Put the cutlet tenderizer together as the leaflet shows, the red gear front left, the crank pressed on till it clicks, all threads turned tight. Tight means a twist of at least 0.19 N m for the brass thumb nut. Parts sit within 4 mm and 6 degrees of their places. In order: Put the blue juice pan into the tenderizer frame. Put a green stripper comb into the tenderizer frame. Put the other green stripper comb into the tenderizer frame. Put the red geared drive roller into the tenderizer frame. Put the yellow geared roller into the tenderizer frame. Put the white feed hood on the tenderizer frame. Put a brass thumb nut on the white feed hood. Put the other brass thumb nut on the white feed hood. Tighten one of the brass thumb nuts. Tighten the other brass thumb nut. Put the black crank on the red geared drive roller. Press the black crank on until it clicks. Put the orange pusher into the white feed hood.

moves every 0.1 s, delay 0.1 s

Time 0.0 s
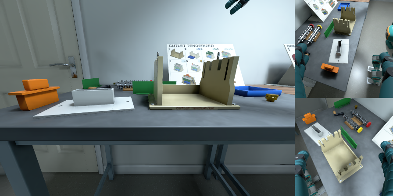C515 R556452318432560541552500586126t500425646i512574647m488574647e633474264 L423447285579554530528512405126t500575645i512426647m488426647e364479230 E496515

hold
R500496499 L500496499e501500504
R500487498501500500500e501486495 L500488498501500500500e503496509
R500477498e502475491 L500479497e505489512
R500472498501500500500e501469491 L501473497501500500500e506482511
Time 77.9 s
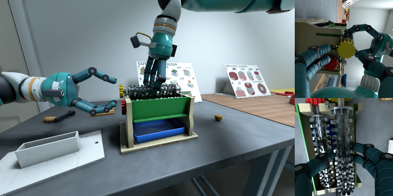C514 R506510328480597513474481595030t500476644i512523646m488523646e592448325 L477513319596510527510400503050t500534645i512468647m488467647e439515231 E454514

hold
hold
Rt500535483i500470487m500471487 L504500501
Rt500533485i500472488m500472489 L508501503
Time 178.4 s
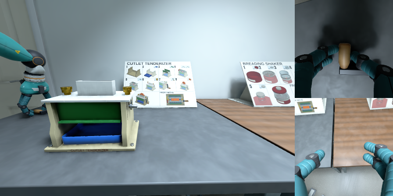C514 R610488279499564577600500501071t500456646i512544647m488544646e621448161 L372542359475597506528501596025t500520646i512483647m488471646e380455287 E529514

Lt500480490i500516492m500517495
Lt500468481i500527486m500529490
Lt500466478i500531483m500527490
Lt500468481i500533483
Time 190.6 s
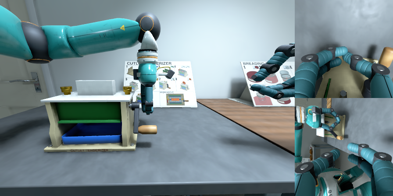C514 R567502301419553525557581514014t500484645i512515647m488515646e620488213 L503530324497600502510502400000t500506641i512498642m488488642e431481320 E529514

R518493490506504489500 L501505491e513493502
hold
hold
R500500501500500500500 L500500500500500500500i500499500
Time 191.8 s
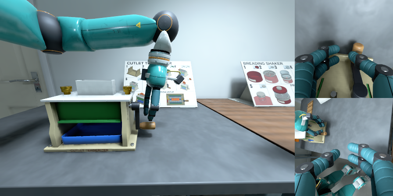C514 R581497293442568544580557517014t500484645i512515647m488515646e627478196 L505529322485599503509504401016t500517645i512484646m488484647e439474321 E529514

R537487479513511477500 L509466501e510471499
R537486479513511477500 L506459501e507464497
R537488480513511478500 L503453500e504460495
R532490482512509480500 L501449500e502458492
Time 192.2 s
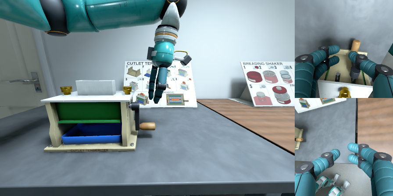C514 R598492285475572565596525510014t500484645i512515647m488515646e627466176 L509514322485599503509504401016t500517645i512484646m488484647e443461320 E529514

R524492486510507485500 L500449500e501459490
R515495491506504491500 L500456500e502465490
R507499496502502496500 L500467500e502473491
R502499500 L500478500e501481493
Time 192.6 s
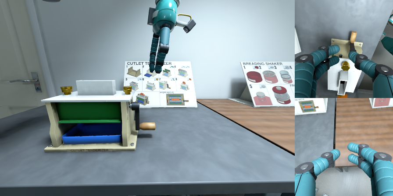C514 R609488279498565576600501502014t500484645i512515647m488515646e624457162 L510493322486599502509504401016t500517645i512484646m488484647e444444317 E529514

L500490501
hold
L500500500
hold
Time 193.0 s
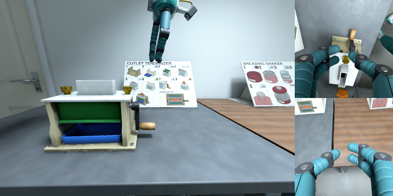C514 R610488279499565576600500501014t500484645i512515647m488515646e624456161 L510488322485599502509504401016t500517645i512484646m488484647e444439315 E529514

hold
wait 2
R500500499
hold
hold
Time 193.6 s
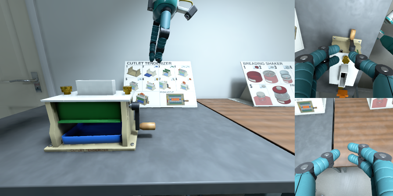C514 R610488279499565576600500501014t500484645i512515647m488515646e623456161 L510488322485599502509504401016t500517645i512484646m488484647e444439315 E529514

hold
B499502503
B495506513
B489512527
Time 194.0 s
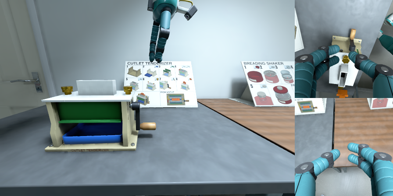C514 R610488279499565576600500501014t500484645i512515647m488515646e623456160 L510488322485599502509504401016t500517645i512484646m488484647e445439315 E529514

B484519541
R496498500 B479525553
B475528562
B472531568
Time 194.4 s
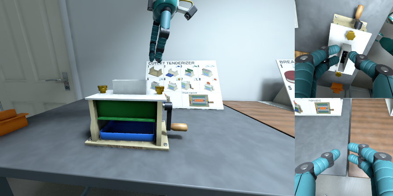C514 R609488279499565576600500501014t500484645i512515647m488515646e624456158 L509488322485599502509504401016t500517645i512484646m488484647e449439316 E529514

B471532571
B470532572
B472531569
B474528563
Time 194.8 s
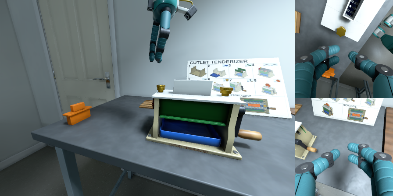C514 R609488279499565576600500501014t500484645i512515647m488515646e625456158 L509488322486599502509504401016t500517645i512484646m488484647e450439316 E529514

B478524554
B483520544
B488514531
B494507517
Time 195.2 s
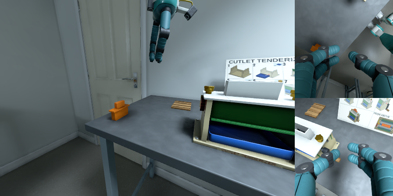C514 R610487279499565576600500501014t500484645i512515647m488515646e624456160 L510488322486599502509504401016t500517645i512484646m488484647e447439316 E529514

hold
hold
hold
hold
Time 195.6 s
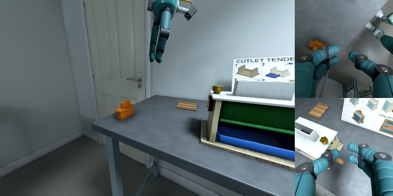C514 R609488279499565576600500501014t500484645i512515647m488515646e623456161 L510488322485599502509504401016t500517645i512484646m488484647e444439315 E529514

hold
hold
hold
L495505504500495496500t500504500i500495500m500495500
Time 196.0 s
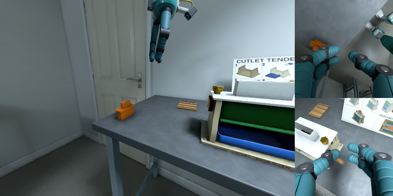C514 R610488279499565576600500501014t500484645i512515647m488515646e624456161 L510488322485599502509504401016t500517645i512484646m488484647e444439315 E529514

L488510509501490492500t500512500i500487500m500487500
L480516514502485488500m500488500
L476520516503481486500t500508500i500492500
L474522518504479484500
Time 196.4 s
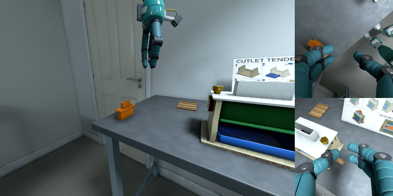C514 R609488279499565576600500501014t500484645i512515647m488515646e623456161 L504493327498600503527504404037t500527645i512474647m488473647e434442315 E529514

L474523518506478484500
L473523518507478484500
L473523518508478485500
L474523518510478486500
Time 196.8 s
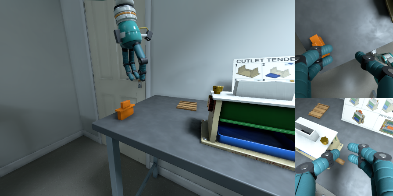C514 R609488279499565576600500501014t500484645i512515647m488515646e623456161 L493503335519597515557502418041t500529645i512472647m488472647e412447311 E529514

L475524518511478487500
L475523517512479488500
L476522515512480489500
L481518512510484492500
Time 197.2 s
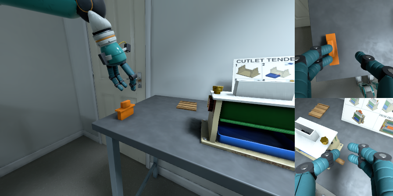C514 R610488279499565576600500501014t500484645i512515647m488515646e623456161 L482513343527588539580501441041t500529645i512472647m488472647e396451302 E529514

L487513509508488495500
L494507505504493497500
hold
hold
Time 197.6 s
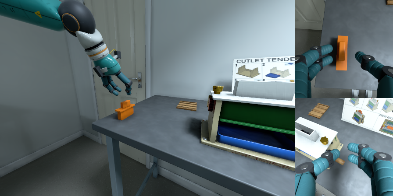C514 R610488279499565576600500501014t500484645i512515647m488515646e623456161 L478517346527582550589500454041t500529645i512472647m488472647e391453299 E529514

hold
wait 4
L500509502501500500500
L500519504
L501524506e507505507
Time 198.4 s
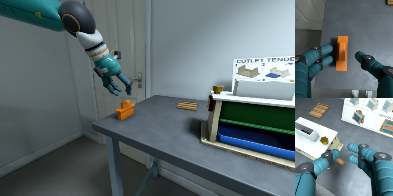C514 R609488279499565576600500501014t500484645i512515647m488515646e623456161 L478518346527582551588500453041t500529645i512472647m488472647e392453299 E529514

L502524507
L503520506
L502517504
L501508502
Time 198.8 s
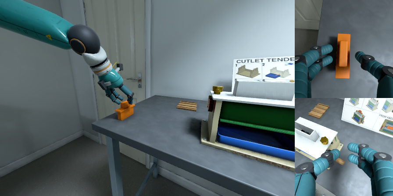C514 R609488279499565576600500501014t500484645i512515647m488515646e623457161 L478529349527582551588500453041t500529645i512472647m488472647e394456303 E529514

hold
hold
Lt500496500i500504500m500505500
Lt500495500i500505500
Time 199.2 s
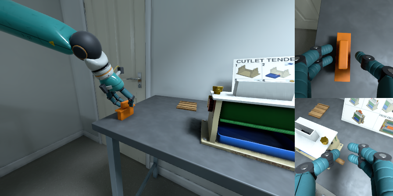C514 R609488279499565576600500501014t500484645i512515647m488515646e624457161 L479531349527582551589500453040t500529645i512472647m488472647e395457303 E529514

Li500505500m500505500
Lt500495500i500505500m500506500
Lt500496500i500505500m500505500
Lt500496500i500505500m500506500
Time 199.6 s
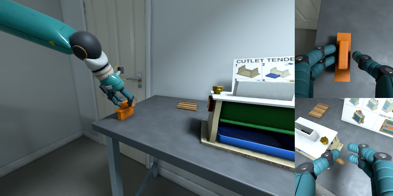C514 R609488279499565576600500501014t500484645i512515647m488515646e623457161 L479531349527582551589500453028t500523645i512478647m488478647e395457303 E529514

Lt500496500i500505500m500506500
Lt500496500i500505500m500506500
Lt500496500i500505500m500506500
Lt500496500i500505500m500506500
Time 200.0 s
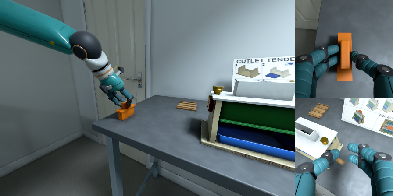C514 R609488279499565576600500501014t500484645i512515647m488515646e624456161 L479531349527582551589500453017t500518645i512484647m488485647e395457303 E529514

Lt500501500i500505500m500506499
Li500505500m500502499
Lt500491497i500505498m500507497
Lt500475489i500514493m500517493
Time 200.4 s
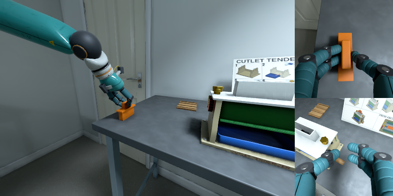C514 R610488279499565576600500501014t500484645i512515647m488515646e624457161 L479530349527582551589500453015t500520646i512488647m488488647e395457303 E529514

Lt500465480i500523487m500526487
Lt500472485i500520490m500523488
Lt500476487i500522489m500525487
Lt500477489
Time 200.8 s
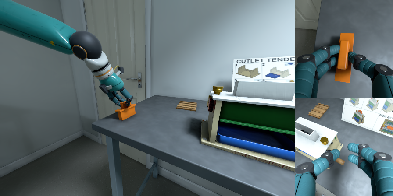C514 R609488279499565576600500501014t500484645i512515647m488515646e623457161 L479531349527582551589500453010t500513644i512486647m488486648e395457303 E529514

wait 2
E492500
E469500
E435500
E404500
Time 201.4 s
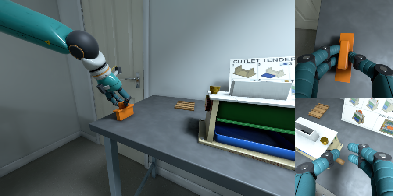C514 R607488283496565576600500505014t500484645i512515647m488515646e626457166 L474531348525582552590500457010t500514644i512487647m488486648e392457299 E527514

E385500
E384500
E401500
E435500
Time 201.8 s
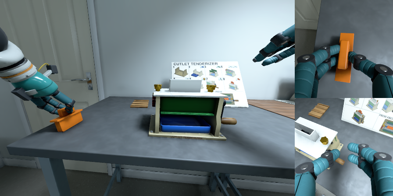C514 R573488322464565567588500547014t500484645i512515647m488515646e640456223 L425531324500582558600500499010t500514644i512487647m488486648e371457245 E502514

hold
hold
hold
hold
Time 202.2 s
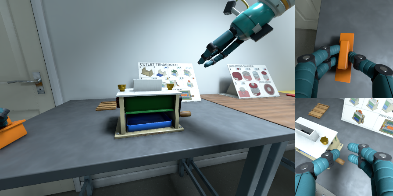C514 R550488335450565558576500565014t500484645i512515647m488515646e637456254 L405531304488582556598500521010t500514644i512487647m488486648e370457215 E489514

Lt500478489i500523488m500526486
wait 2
L500491500
L500480500
L501471501500501500500
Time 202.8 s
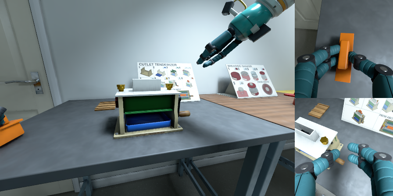C514 R550488335450565557575500566014t500484645i512515647m488515646e637456254 L404528304487582556598500522010t500514644i512487647m488486648e370457214 E489514

L503468501t500476488i500525487m500527485
L507463502500503501500t500473486i500527485m500530483
L511457503500505501500t500470483i500530483m500533481
L515451505500507500500t500469481i500531482m500534479
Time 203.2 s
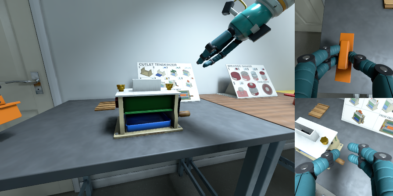C514 R550488335450565558575500566014t500484645i512515647m488515646e637456254 L407513305489582557598501518010t500514644i512487647m488486648e371452212 E489514

L518449506500509500500
L523451507500511501500t500469482
L528455508499513501500e506487516
L535462511499516501500e508487520
